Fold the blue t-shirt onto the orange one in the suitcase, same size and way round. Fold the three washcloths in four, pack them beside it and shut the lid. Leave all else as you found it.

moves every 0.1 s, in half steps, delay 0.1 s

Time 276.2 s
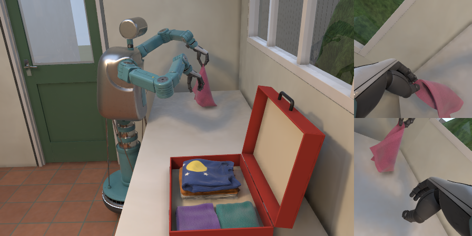C522 R522632684500600500587500549041t515519624i521575625m504575625e479603604 L540611760500600500400500498000t517459623i522446625m505447624e474565821

hold
hold
hold
hold
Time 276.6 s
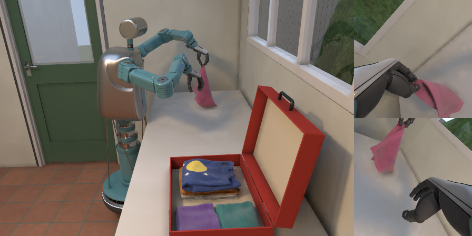C522 R522632684500600500587500549041t515519624i521575625m504575625e479603604 L540611760500600500400500498000t517459623i522446625m505447624e474565821

hold
hold
L499500493500498500500
L501500486500496500500
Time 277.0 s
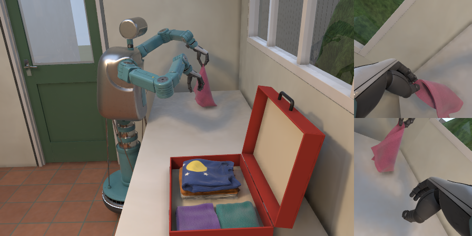C522 R522632684500600500587500549041t515519624i521575625m504575625e479603604 L540611760500600500400500498000t517459623i522446625m505447624e474565820

L503498482500494500500
L503498482500492500500
L503500479500492500500e510486475
L505500478500492500500
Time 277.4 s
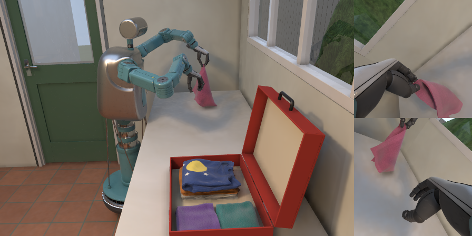C522 R522632684500600500587500549041t515519624i521575625m504575625e479603604 L540610756500600500400500493000t517459623i522446625m505447624e476563816

L503498476500492500500
L503498476500490500500
L503500476502490499500
L504500473502490499500
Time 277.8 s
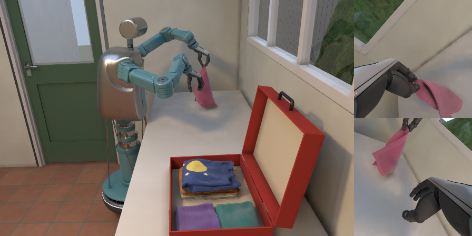C522 R522632684500600500587500549041t515519624i521575625m504575625e479603604 L541610751500600500401500486000t517459623i522446625m505447624e479562810

L504500473500490500500
L505498472500490500500
L505498472500490500500
L504500473500488500500
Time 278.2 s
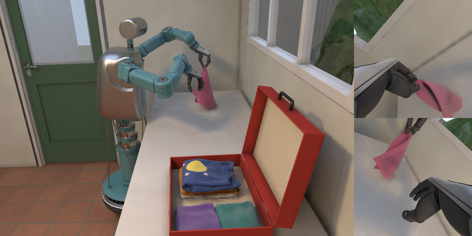C522 R522632684500600500587500549041t515519624i521575625m504575625e479603604 L542610746500600500402500479000t517459623i522446625m505447624e482561804

L504500473500488500500
L504498473500490500500
L504498473500492500500
L505500475499490498500
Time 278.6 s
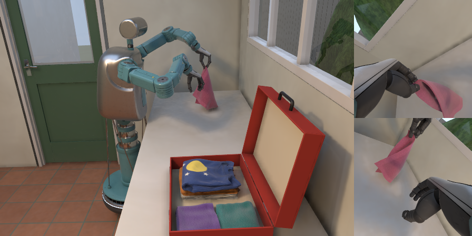C522 R522632684500600500587500549041t515519624i521575625m504575625e479603604 L543610740500600500404500472000t517459623i522446625m505447624e484560797

L503500476499490498500
L503500476500492500500
L503500479500492500500e502490469
L503500482500492500500e502492472
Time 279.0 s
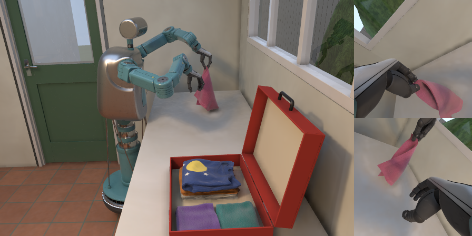C522 R522632684500600500587500549041t515519624i521575625m504575625e479603604 L543610735500600500406500465000t516459623i522446625m505447624e485560790

L503498485500494500500
L503498485500494500500
hold
hold
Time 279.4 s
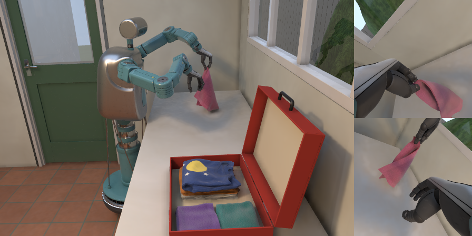C522 R522632684500600500587500549041t515519624i521575625m504575625e479603604 L544610731500600500408500461000t516459623i522446625m505447624e486559786

L500500500
hold
hold
hold
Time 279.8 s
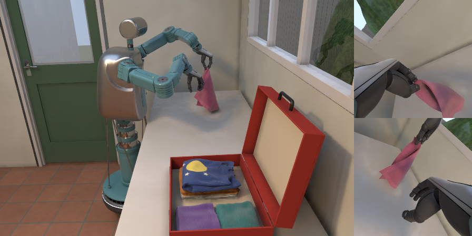C522 R522632684500600500587500549041t515519624i521575625m504575625e479603604 L544610731500600500408500461000t516459623i522446625m505447624e486559786

hold
hold
hold
hold
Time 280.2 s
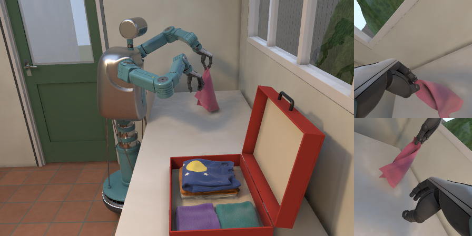C522 R522632684500600500587500549041t515519624i521575625m504575625e479603604 L544610731500600500408500461000t516459623i522446625m505447624e486559786

hold
hold
hold
hold
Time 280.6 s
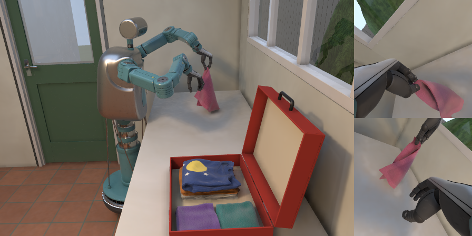C522 R522632684500600500587500549041t515519624i521575625m504575625e479603604 L544610731500600500408500461000t516459623i522446625m505447624e486559786

hold
hold
hold
hold
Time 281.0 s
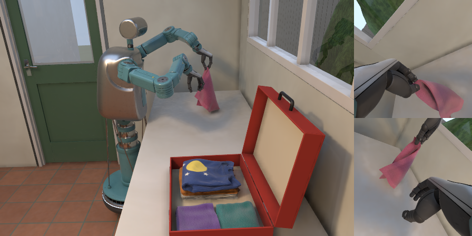C522 R522632684500600500587500549041t515519624i521575625m504575625e479603604 L544610731500600500408500461000t516459623i522446625m505447624e486559786

hold
hold
hold
hold
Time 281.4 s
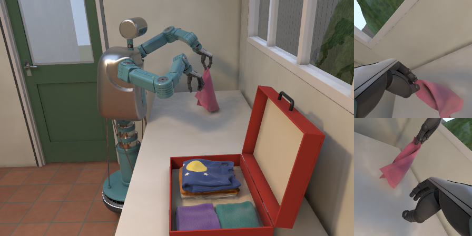C522 R522632684500600500587500549041t515519624i521575625m504575625e479603604 L544610731500600500408500461000t516459623i522446625m505447624e486559786

hold
hold
hold
hold
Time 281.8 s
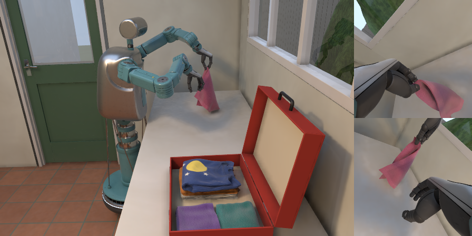C522 R522632684500600500587500549041t515519624i521575625m504575625e479603604 L544610731500600500408500461000t516459623i522446625m505447624e486559786

R492502512496498498500
R482504526490494495500i500499500
R477504535486492493500
R476504536486492493500t500501500
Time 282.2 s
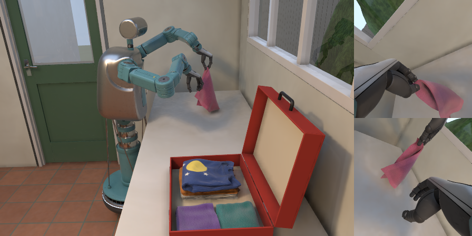C522 R519632687502600496586500552041t515519624i521575625m504575625e482603608 L544610731500600500408500461000t516459623i522446625m505447624e486559786

R474506538486492493500
R474506541485492492500
R475508542484492490500m500499500
R475508545482490492500m501500500
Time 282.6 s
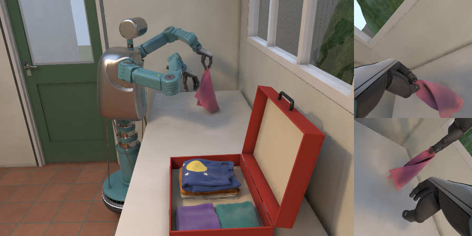C522 R514633695509599485583501556040t515519624i521574625m504575625e489602618 L544610731500600500408500461000t516459623i522446625m505447624e486559786

R476510546482490492500i500499500m500499500
R478510548482490492500
R479512547481488490500t500505500i500497500m500498500
R482514547481488490500t500501500i500499500m500499500e524484571
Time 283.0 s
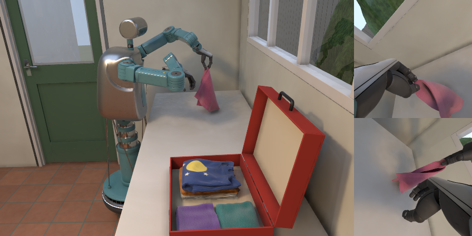C522 R510635705516595473578504562039t515520624i521574625m504574625e496601633 L544610731500600500408500461000t516459623i522446625m505447624e486559786

R488514547480488488500e521472571
R492514549480488488500e517464572
R495516549479488491500e513470573
R496516548479488491500e508472574
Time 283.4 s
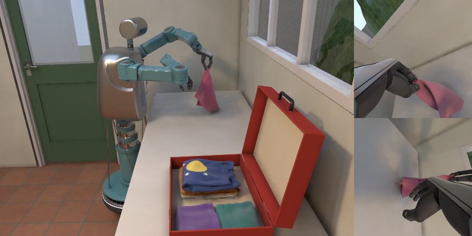C522 R508638713526589463574507567037t515521624i521573625m504573625e499596644 L544610731500600500408500461000t516459623i522446625m505447624e486559786

R499518548480488488500e504480573
R499518548480488488500
R499518545481488490500
R501518544481488490500
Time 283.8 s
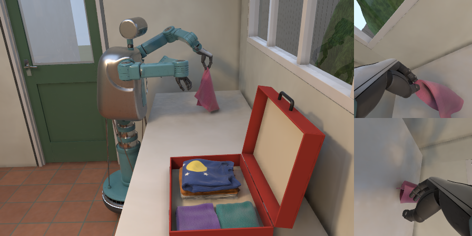C522 R508642724537579451568513572037t515521624i521573625m504573625e500592664 L544610731500600500408500461000t516459623i522446625m505447624e486559786

R504520541481488490500t500504500i500497500m500499500e491512557
R504522539481490490500t500501500i500499500e490528550
R504522533482490492500e490536543
R505522527484490490500i500501500e489536536
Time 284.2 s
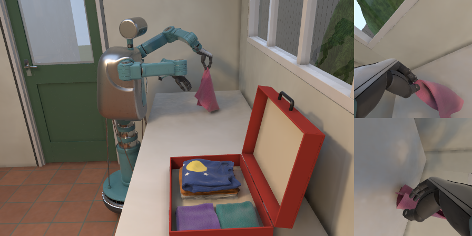C522 R509646732546568444563519575034t515522624i521571625m504572625e498597675 L544610731500600500408500461000t516459623i522446625m505447624e486559786

R507522523485490492500e489536528
R510524521485490492500e488536523
R520526517485490492500e490534516
R529526512486492493500e492532509
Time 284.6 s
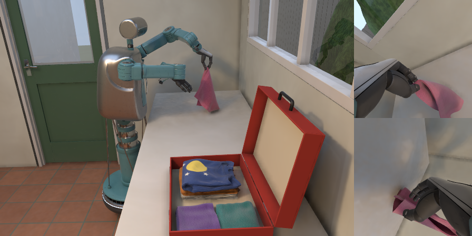C522 R511649736553560440560524577035t515522624i521572625m504572625e496602680 L544610731500600500408500461000t516459623i522446625m505447624e486559786

R535526510489492493500e493534504
R533524508490492495500e491532502
R521516506493496495500e494520502
hold
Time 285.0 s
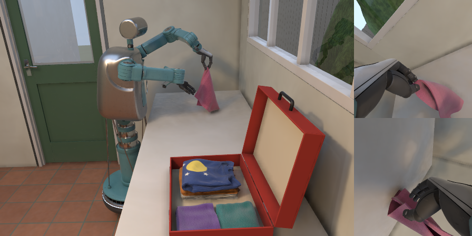C522 R518655739559551438556529577035t515522624i521572625m504572625e494610681 L544610731500600500408500461000t516459623i522446625m505447624e486559786

hold
hold
hold
hold
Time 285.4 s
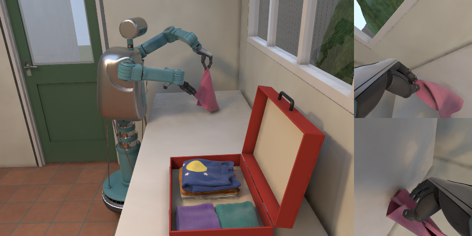C522 R519655739560550438557528577035t515522624i521572625m504572625e494610682 L544610731500600500408500461000t516459623i522446625m505447624e486559786

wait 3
R505502496
R509502492e501512489
R514504488t500504500i500497500m500499500e501518483
R515504487t500502500i500498500m500498500e500518482
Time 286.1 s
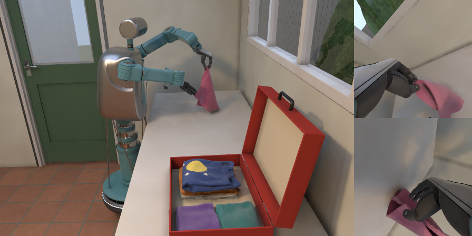C522 R520656738560550438557528577034t515522624i521571625m504572625e494612680 L544610731500600500408500461000t516459623i522446625m505447624e486559786

R517506486t500505499i500497499e500516482
R518506487t500501500i500499500m500498500e500514482
R518506487t500502500i500498500m500499500e500514482
R515504487t500499500i500500501m500499500e501514483
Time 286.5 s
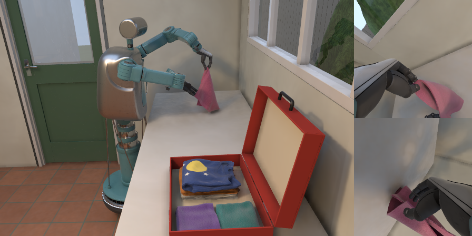C522 R524657735560550438557528577029t515525624i521569625m504570625e494615677 L544610731500600500408500461000t516459623i522446625m505447624e486559786

R514504488t500503500i500498500m500499500e500516484
R511504491t500499500i500501500e500514487
R506502495e499508493
Ri500501500
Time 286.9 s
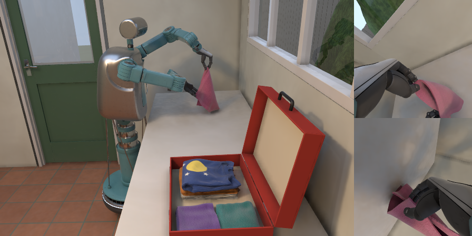C522 R526658733560550438557528577028t515526624i521569625m504569625e494618673 L544610731500600500408500461000t516459623i522446625m505447624e486559786

hold
Rt500502500i500497500m500498500
Rt500503500i500498500m500499500
Rt501510498i500493498m500497499
Rt500501500i500498500m500499500
Rt500506499i500495499m500497500
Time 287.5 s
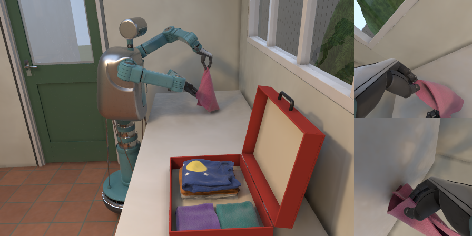C522 R526658733560550438557528577023t515529624i521566625m504567625e494618673 L544610731500600500408500461000t516459623i522446625m505447624e486559786

R499500498t499497501i500501501m500499501
Rt500501500i500499500m500499500
Rt501509498i500494499m500497499
Rt500501500i500499500m500499500
Rt500506499i500496499m500497499
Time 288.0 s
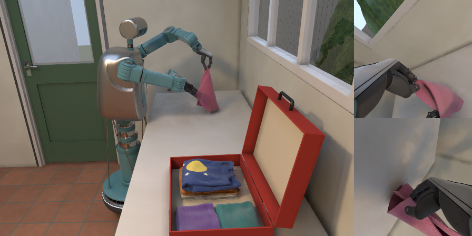C522 R526658733560550438557528577012t516535623i521560624m504564625e494618673 L544610731500600500408500461000t516459623i522446625m505447624e486559786

R499500498t499495502i500503501m500501501
Rt500504499i500497499m500498499
Rt500497501i500502501m500499501
Rt500503500i500499500m500499500
Rt501508498i499495499m500498499
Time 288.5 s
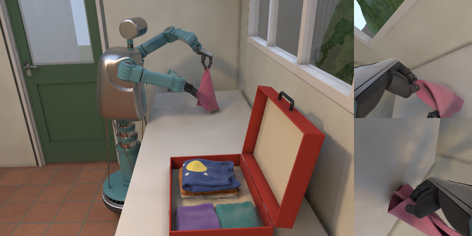C522 R526658732560550438557528577012t515535623i521560625m504562625e494618673 L544610731500600500408500461000t516459623i522446625m505447624e486559786

Rt500500501i500499501m500497500
Rt500504499i500497500m500497500
Rt501510497i500493498m500495499
Rt501514495i499491496m500495498
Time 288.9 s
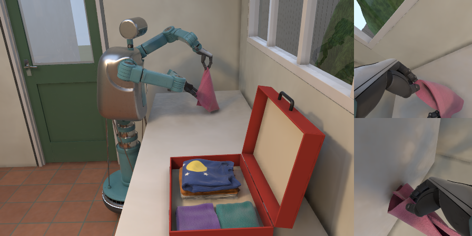C522 R526658732560550438557528577007t516538624i521558625m504560625e494618673 L544610731500600500408500461000t516459623i522446625m505447624e486559786

R499498498i499492496m500495498
Rt501514494i499490496m500496499
Rt501514494i500489496
hold
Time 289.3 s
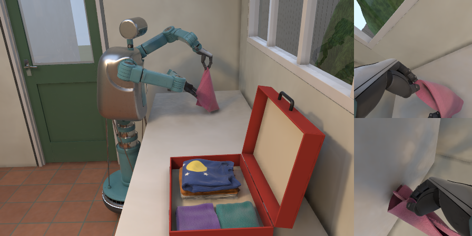C522 R526657732560550438557528577000t516541622i520557624m504555623e494618673 L544610731500600500408500461000t516459623i522446625m505447624e486559786

Rt502516493i500487495m500497498
Rt502517493m500496498
R499500498i499487495
hold
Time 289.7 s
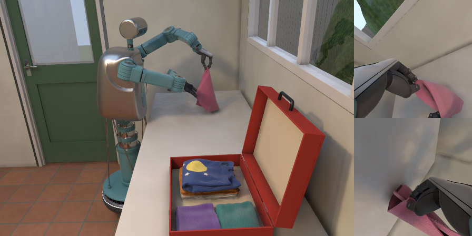C522 R526657732560550438557528577000t516542622i522557624m504554623e494618673 L544610731500600500408500461000t516459623i522446625m505447624e486559786

Rt501517493
Ri498486495
hold
Rt501518492
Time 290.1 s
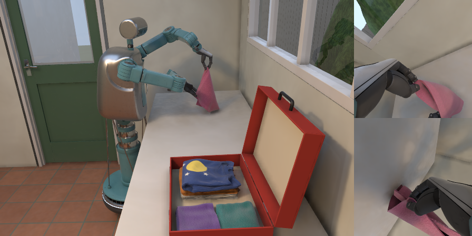C522 R526657732560550438557528577000t516542623i521557625m504554623e494618673 L544610731500600500408500461000t516459623i522446625m505447624e486559786

Rm501496498
Ri500486494
hold
hold
